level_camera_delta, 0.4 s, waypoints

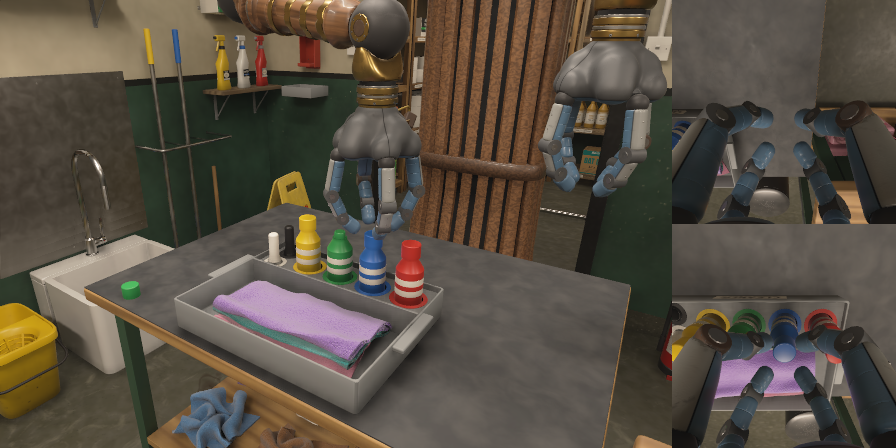R 60 267 680, 0 100 0, 19 0 -98, 43, tips 0 -31 179, 31 1 179, 0 31 179, -31 0 179. L 354 180 626, 0 100 0, 98 0 19, 40, tips 0 30 179, 30 0 179, 0 -30 178, -30 0 179. Base. Camera 428, 0 37 93, 100 0 0

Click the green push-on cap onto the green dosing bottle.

R350495516500500500499t500500500i500500500m500500500r500500500 L500500500500500500499t500500500i500500500m500500500r500500500 B500500500
